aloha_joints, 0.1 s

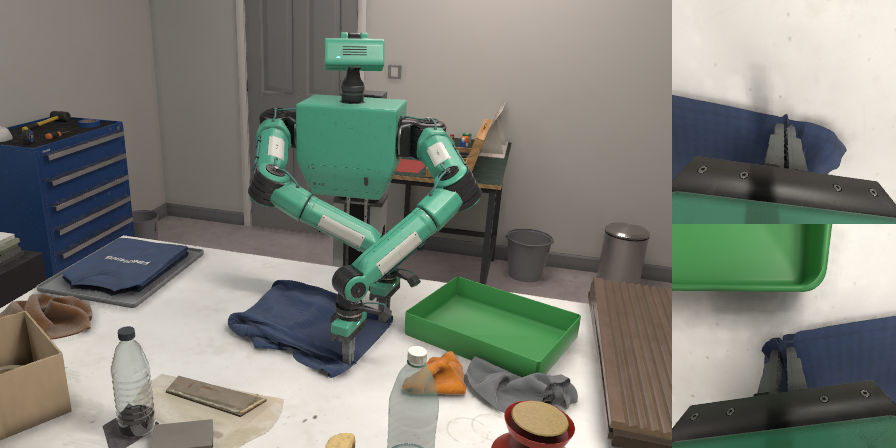R joints 80 -14 -115 76 -94 67 15, 451 202 816, -1 -1 -100, 98 -22 -1, 8. L joints 87 21 -122 70 -81 58 -55, 682 156 815, 0 0 -100, 98 -21 0, 2. Torso joints 690. Base. Camera 2008 465 1687, -91 -24 -35, -26 97 2
[1.512, 0.360, -2.122, 1.217, -1.416, 1.013, -0.951, 0.02, 1.399, -0.244, -1.999, 1.324, -1.641, 1.166, 0.270, 0.08, 0.690, 0.000, 0.000, 0.000]

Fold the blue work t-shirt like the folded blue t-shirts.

[1.510, 0.365, -2.124, 1.225, -1.419, 1.006, -0.947, 0.00, 1.394, -0.243, -2.000, 1.313, -1.639, 1.164, 0.258, 0.03, 0.689, 0.000, 0.000, 0.000]
